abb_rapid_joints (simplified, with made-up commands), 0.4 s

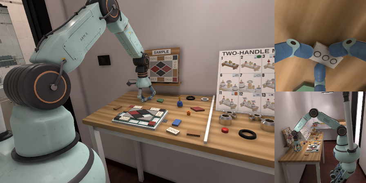R joints 1 41 88 1 42 3, 547 -4 7, 1 1 -100, 100 -7 1, 27, tips 0 -20 132, 20 11 133, -20 11 133. Torso joints 275. Base. Camera -230 -426 348, 81 49 -30, 49 -87 -11
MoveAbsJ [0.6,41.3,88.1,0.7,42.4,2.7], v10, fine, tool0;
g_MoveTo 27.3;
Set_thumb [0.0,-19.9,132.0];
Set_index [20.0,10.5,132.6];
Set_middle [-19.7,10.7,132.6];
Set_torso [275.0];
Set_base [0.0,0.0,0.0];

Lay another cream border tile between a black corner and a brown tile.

MoveAbsJ [0.6,39.6,89.3,0.7,42.8,2.7], v30, fine, tool0;
g_MoveTo 12.3;
Set_thumb [0.0,-17.4,129.7];
Set_index [12.1,7.0,128.6];
Set_middle [-11.7,7.2,128.7];
